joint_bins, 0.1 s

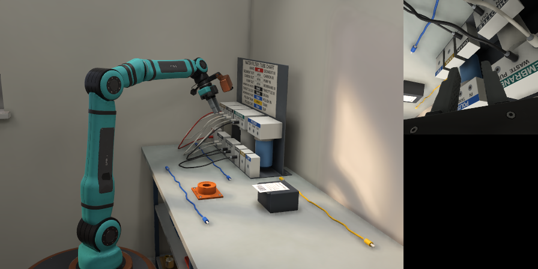R joints -32 2 90 -28 81 78, 661 254 260, 35 -32 -88, 68 73 1, 29. Camera -33 -1621 623, 30 92 -24, 95 -31 0

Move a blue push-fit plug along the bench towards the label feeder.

133 126 131 130 131 136 68
